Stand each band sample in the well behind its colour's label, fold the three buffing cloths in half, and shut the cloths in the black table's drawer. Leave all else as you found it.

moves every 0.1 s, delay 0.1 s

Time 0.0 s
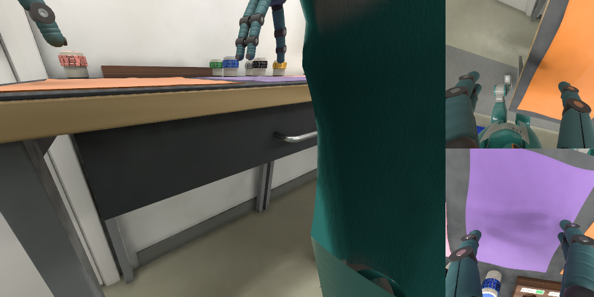C523 R522490353501600500433500426126t500425646i512574647m488574647e592444329 L440488294500600500567500574126t500575645i512426647m488426647e393441237 E451523

hold
R500499500 L500498500
R500495500e500501502 L500494500e501498500
R500490500e500499503 L500489500e501495500
R500485500e500493502 L501485500e502490500
R500481499e499490502 L500481500e503486499
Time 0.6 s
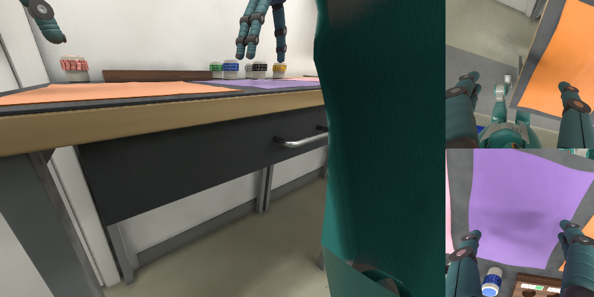C523 R521494354500600500434501425126t500425646i512574647m488574647e591451331 L439491293500600500566500575126t500575645i512426647m488426647e394447235 E451523

R500478499500500500500e499490503 L500478500e503484499
R499477500500500501500e499487502 L500476500e503482499
R500479500e499484501 L500479500500500501500e503482499
R500481500e500483501 L500481500e502482498
R500479500e499482501 L500479500501500500500e502480498
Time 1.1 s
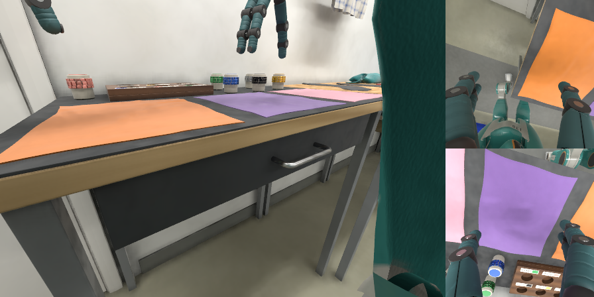C523 R522489353500600500434500425126t500425646i512574647m488574647e592451332 L440486293499600500566500575126t500575645i512426647m488426647e396445235 E451523

R500478500e500480500 L500477500e502479497
R500478500e500480500 L500478500e503479498
R500478500e500479500 L500478500e504478498
R499477500e501477499 L500477500e504476498
R499478500e501477499 L500477500e504477498
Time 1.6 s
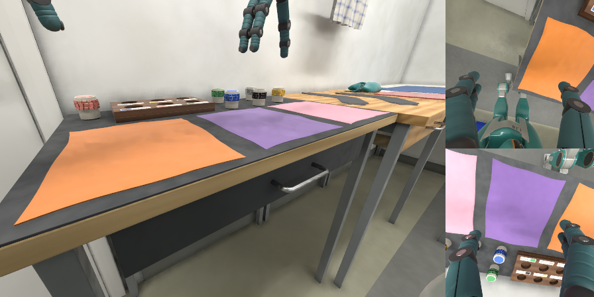C523 R522483354500600501433501425126t500425646i512574647m488574647e592446332 L441480294499600501566500575126t500575645i512426647m488426647e399439234 E451523

R500478499500499501500e501477498 L500477500500500501500e505477497
R500479500e502477498 L500479500e505477497
R500479500e501476498 L501479499e505477496
R499478500e501474498 L501478500e505476495
R500479499e502472497 L500479500e506476495
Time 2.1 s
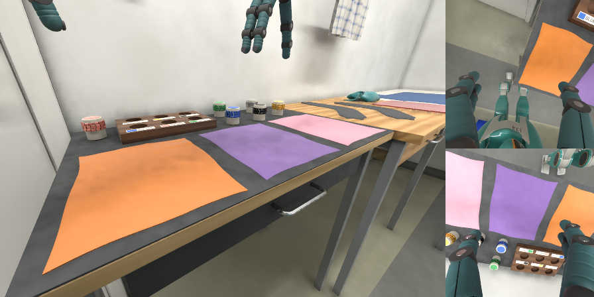C523 R524490352499600501435500424126t500425646i512574647m488574647e595453331 L444487290498600501565500576126t500575645i512426647m488426647e405446229 E451523

R500478499e502468495 L500478500e507474494
R500480499e502469495 L500479500501500500500e507476493
R499480500e502469495 L500480499e508477493
R499479500e502464493 L500479500e511475492
R500482499e501458490 L500482500e513476492
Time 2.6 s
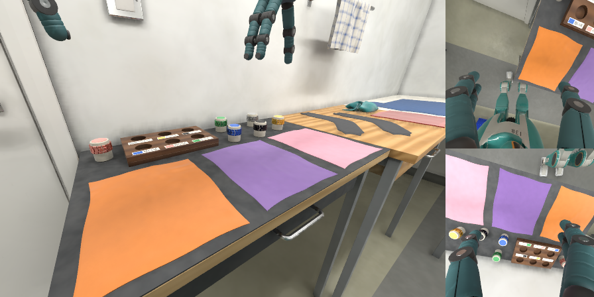C524 R525491348499600501434500425126t500425646i512574647m488574647e596450323 L444488288498600502566500575126t500575645i512426647m488426647e407446224 E451523

R499484500e499452487 L500485500499500500500e515478492
R499489500499500500500e496449485 L499490500e516482492
R499496500e494461488 L499497501499500499500e511490495
R499501501499500499500 L499503501e504499498
R499503501 L499505501499500499500
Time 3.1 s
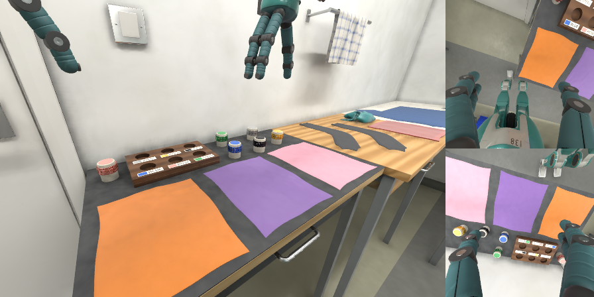C525 R527503347500600501434500425126t500425646i512574647m488574647e596442316 L445500286499600500566500575126t500575645i512426647m488426647e417452218 E451523

hold
hold
hold
hold
B501497497
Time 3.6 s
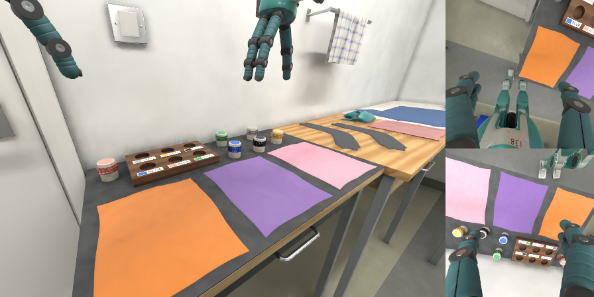C525 R526503347501600500434500425126t500425646i512574647m488574647e594440315 L445501286500600500566500575126t500575645i512426647m488426647e417453218 E451523

B504492491
B507485483
B509478476
B511472471
B513469467
